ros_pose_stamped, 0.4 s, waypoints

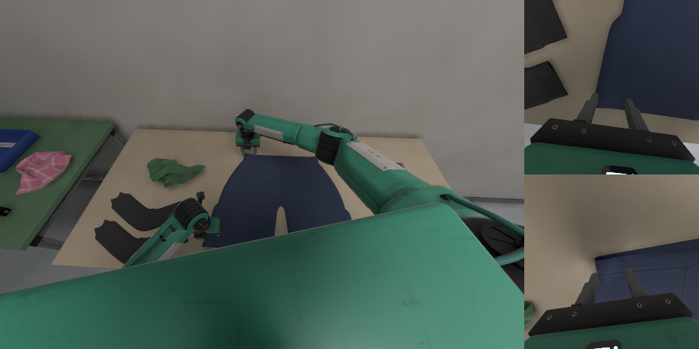R 697 -63 849, -1 0 -100, -25 -97 0, 50. L 332 148 856, 0 -1 -100, -25 -97 1, 50. Base. Head -11 57. Camera 123 -13 1547, 53 -11 -84, -20 -98 0
right_pose: {position: {x: 0.6970, y: -0.0635, z: 0.8495}, orientation: {x: -0.992, y: 0.124, z: 0.007, w: 0.000}}
right_gripper: {position: 0.0500}
left_pose: {position: {x: 0.3316, y: 0.1478, z: 0.8562}, orientation: {x: 0.992, y: -0.128, z: -0.001, w: 0.005}}
left_gripper: {position: 0.0500}
base: {forward: 0.0000, left: 0.0000, turn_left: 0.000}
head: {pan: -0.200, tilt: 1.001}

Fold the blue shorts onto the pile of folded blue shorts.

right_pose: {position: {x: 0.6980, y: -0.0643, z: 0.8456}, orientation: {x: -0.992, y: 0.125, z: 0.004, w: 0.000}}
left_pose: {position: {x: 0.3311, y: 0.1479, z: 0.8529}, orientation: {x: 0.992, y: -0.125, z: 0.001, w: 0.005}}
